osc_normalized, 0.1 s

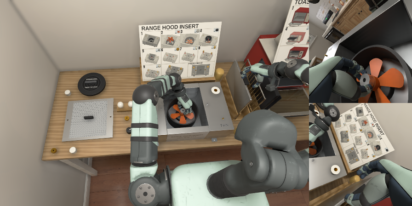R 461 -274 318, 1 0 -100, 90 43 1, 48, tips 12 9 105, 20 69 106, 5 70 105, -8 34 55. L 460 -13 76, 0 0 -100, 75 66 0, 20, tips 13 -23 104, 20 -57 105, 4 -55 105, -8 -36 47. Base. Camera 22 194 975, 48 -5 -87, -9 -100 1

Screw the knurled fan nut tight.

[0.000, 0.000, 0.000, 0.000, 0.000, 0.000, -0.19, 0.000, 0.000, 0.000, 0.000, 0.000, 0.000, 0.000, 0.000, 0.000, 0.000, 0.000, 0.000, 0.001, -0.004, -0.002, -0.003, 0.000, -0.309, 0.86, 0.000, 0.000, 0.000, 0.000, 0.000, 0.000, 0.000, 0.000, 0.000, 0.000, 0.000, 0.000, 0.000, 0.000, 0.000]
